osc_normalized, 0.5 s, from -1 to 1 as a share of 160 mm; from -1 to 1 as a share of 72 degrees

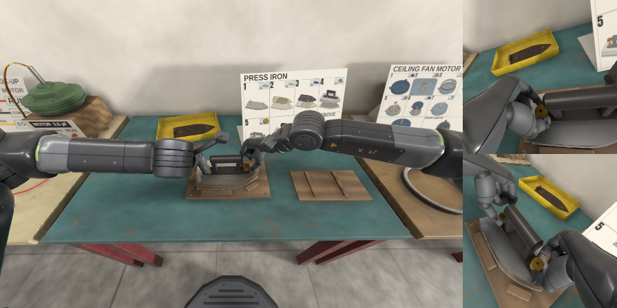R 489 -53 74, -17 24 -96, 82 58 -1, 8, tips 14 31 123, 16 66 125, 7 44 71, -10 41 63, -21 39 57. L 483 83 74, 11 -27 -96, -92 -39 1, 9, tips 17 -30 124, 15 -64 125, 7 -44 71, -10 -40 63, -21 -39 57. Base. Head 0 37. Camera 165 0 480, 68 0 -73, 0 -100 0

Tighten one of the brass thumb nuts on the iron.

[-0.004, 0.000, -0.002, -0.001, -0.002, -0.666, 1.00, 0.004, 0.009, -0.003, 0.003, -0.013, -0.003, 0.001, 0.001, -0.028, 0.000, 0.000, -0.018, 0.000, 0.006, -0.017, 0.006, 0.003, -0.003, -0.001, -0.002, -0.631, 1.00, -0.003, -0.018, -0.006, 0.005, 0.014, -0.007, 0.001, -0.001, -0.023, 0.001, -0.001, -0.023, -0.001, -0.001, -0.018, 0.000, 0.000, 0.000, 0.000, 0.000]
